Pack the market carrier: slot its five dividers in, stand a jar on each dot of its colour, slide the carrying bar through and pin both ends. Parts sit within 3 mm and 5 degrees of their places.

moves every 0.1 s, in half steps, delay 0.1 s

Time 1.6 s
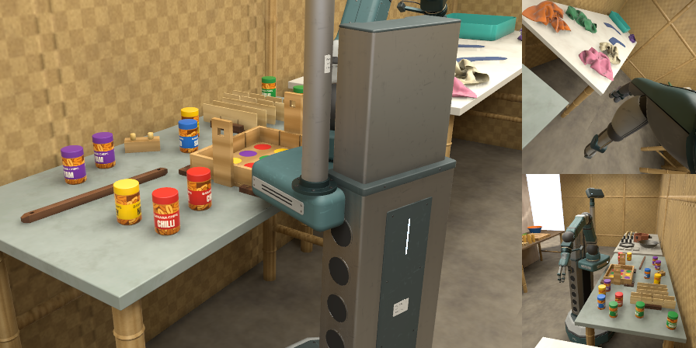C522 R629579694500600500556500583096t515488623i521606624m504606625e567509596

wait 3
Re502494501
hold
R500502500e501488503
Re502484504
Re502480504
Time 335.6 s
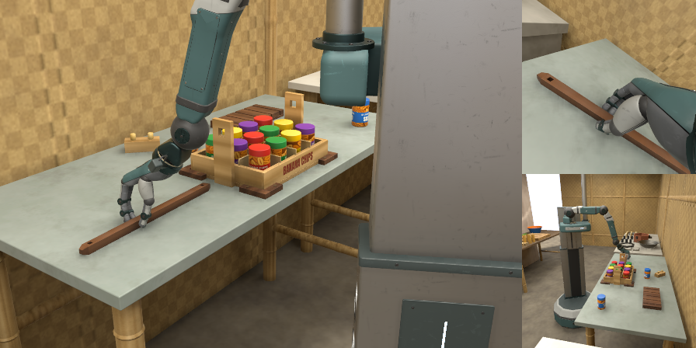C522 R433635527489598483417500555016t516534625i522564627m504564627e496502512

Rt501514497m500485496
Rt501521493i500491499m501485495
Rt502526492i500488498m501484494
Rt501528490i499488497m501484493
Rt500530489
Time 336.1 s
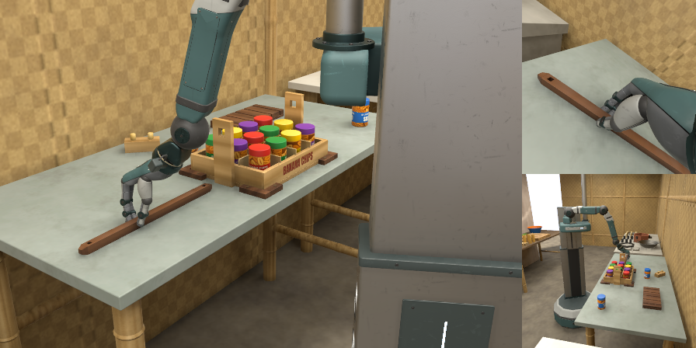C522 R433634527489598484416500555012t517534626i522561628m503560628e496502512

Rt500531488
hold
hold
R500480502
R500458502
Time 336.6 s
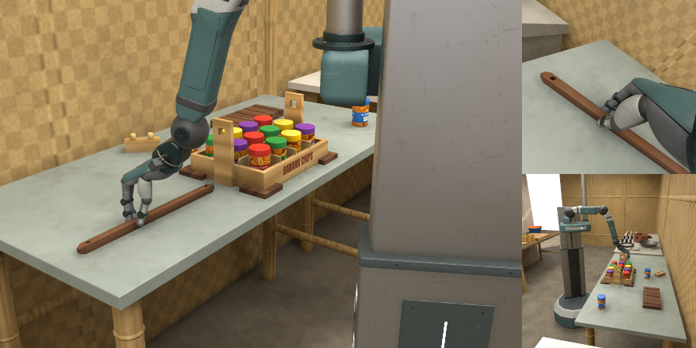C522 R433634527489598483416500555012t516535626i521562628m503561628e496500512

R500440502
R502434502
R502428502
R502426502
R502434502
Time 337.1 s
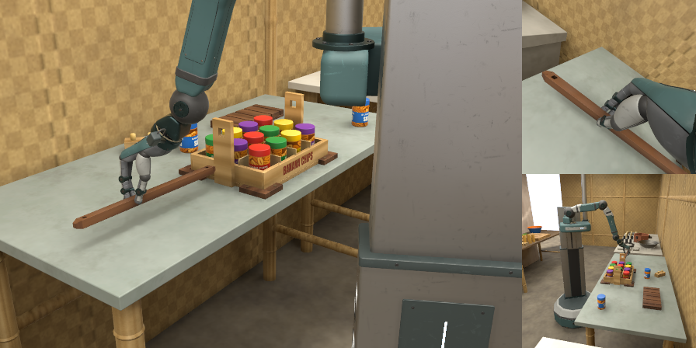C522 R433617527488598484417499555012t516535626i521562628m502561628e499484512

R505450503
R502472502
hold
hold
hold
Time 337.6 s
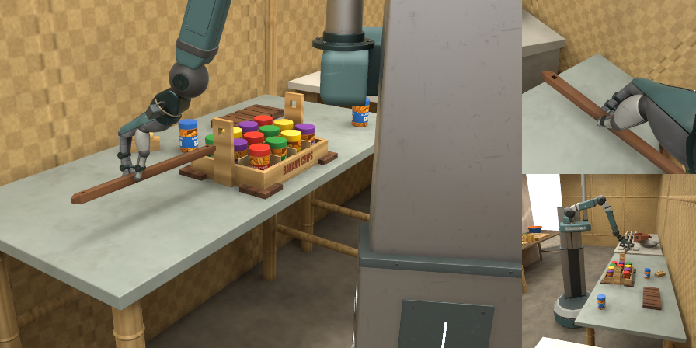C522 R434609527489598484417500555012t516535626i521562628m502561628e501478511

R502500502
hold
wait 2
R510486510502500502500
R520474518506498501500
R523472521509496502500
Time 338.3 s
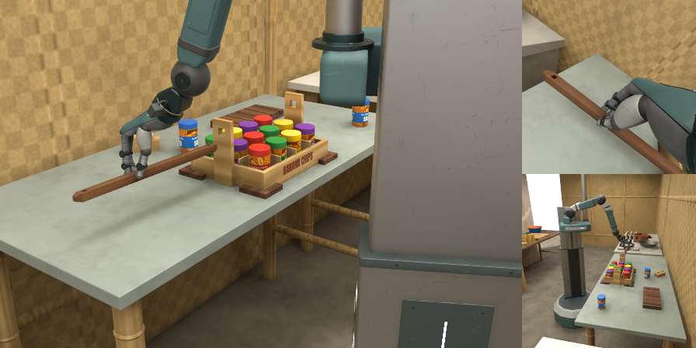C522 R436606529488598486416498555012t516535626i521562628m502561628e502475512

R519478520507498503500
R511486512504498501500
hold
hold
hold
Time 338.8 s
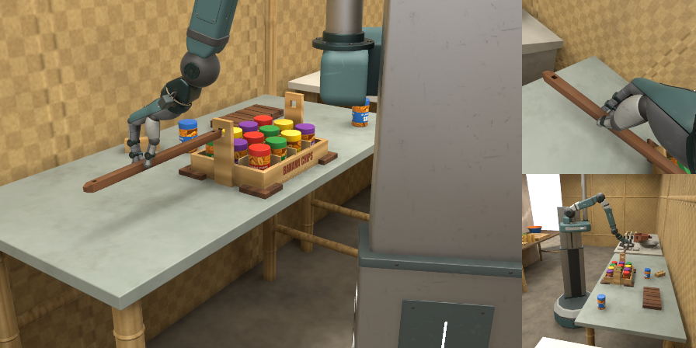C522 R438603532488599489415495553012t516535626i521562628m502561628e504472513

hold
R500502508
R502504516502502500500
R505504521
R509502523502502500500
R513502524504502499500
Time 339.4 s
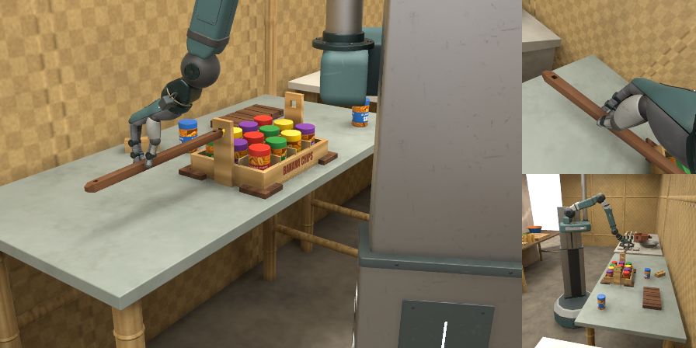C522 R439604535488599490416495554012t516535626i521562628m502561628e505473515

R520500526503500497500
R530492532507498494500
R540486540510496492500
R545486545510496492500
R544490550511498493500
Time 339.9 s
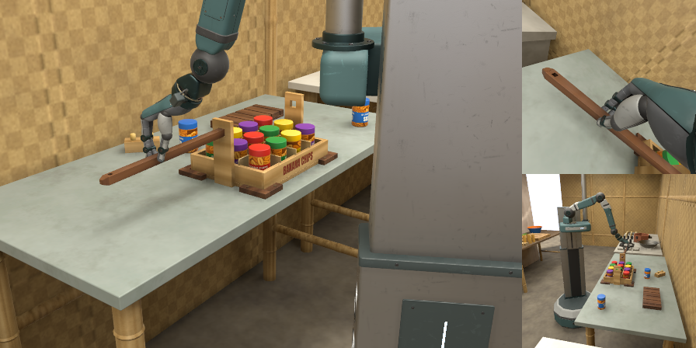C522 R446603543492600496415495552012t516535626i521562628m502561629e508470520

R537496545509500494500
R527498537507500494500
R517498523
hold
hold
